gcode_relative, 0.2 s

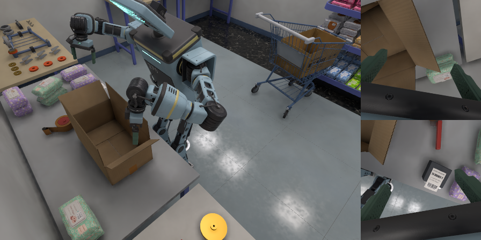R 396 -338 394, 20 0 -98, 59 -80 12, 110. L 471 345 392, 20 -1 -98, 57 81 11, 110. Base. Camera 712 921 1098, -44 -52 -73, -76 65 -1

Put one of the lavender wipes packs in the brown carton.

M100 (base) 2.0 -13.4 -1.3
